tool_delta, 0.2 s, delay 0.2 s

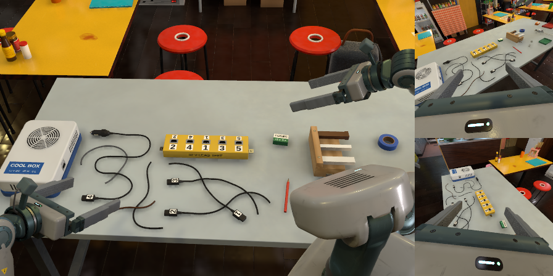R 238 709 910, -76 54 36, 50 13 86, 128. L -285 762 630, 45 48 75, 86 -2 -51, 128. Camera 1836, -2 69 73, 100 3 0

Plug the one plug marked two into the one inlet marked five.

R519483590499494495500 L500500500500500500500
